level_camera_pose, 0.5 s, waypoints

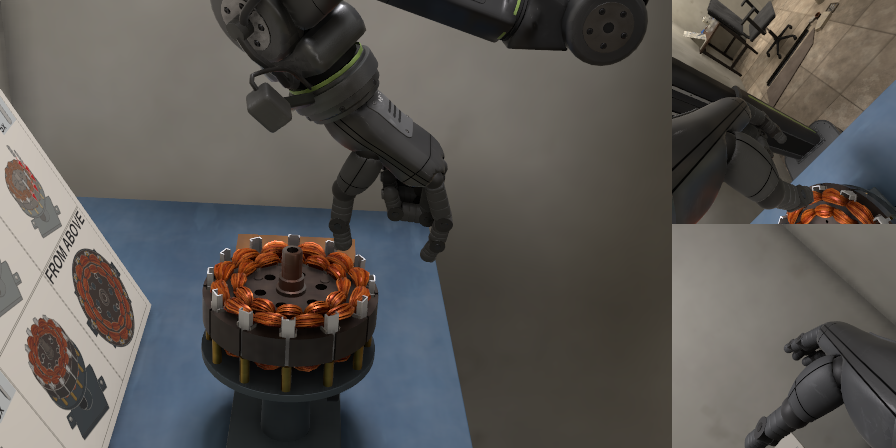R -156 183 996, -63 -12 -77, -77 -5 64, 81, tips 13 -10 103, 18 89 104, 3 90 105, -11 90 102, -24 88 86. L 58 343 634, -5 99 9, -100 -5 7, 34, tips 13 -7 104, 13 -71 105, 5 -36 62, -8 -34 55, -18 -33 50. Base. Camera 572, 3 46 89, 100 -6 0
R461546499437488423423495564081t500500500i500500500m500500500r500500500l500500500 L515586408495599509400495507034t500500500i500500500m500500500r500500500l500500500 B500500500

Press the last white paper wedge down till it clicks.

L513578393484599499428488431033t500499500m500499500
